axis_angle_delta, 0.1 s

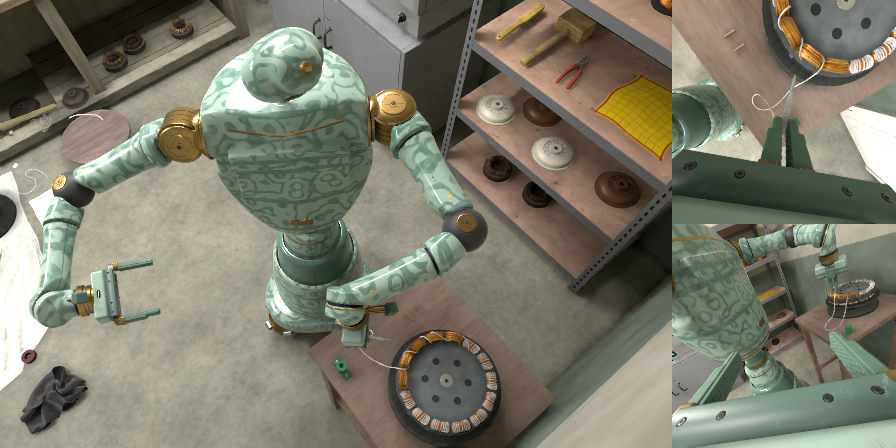R 350 -345 319, -22 96 -18, 97 20 -13, 110. L 468 140 202, 5 19 -98, 98 -19 2, 7. Base. Camera 809 109 1380, -48 -1 -88, 6 100 -5

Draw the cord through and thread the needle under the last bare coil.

right position: 0.0 0.0 0.0; rotation: 0.97 0.21 -0.12 0.1
left position: 3.9 -1.2 -3.2; rotation: 0.73 0.21 0.65 4.2; gripper: 0.0
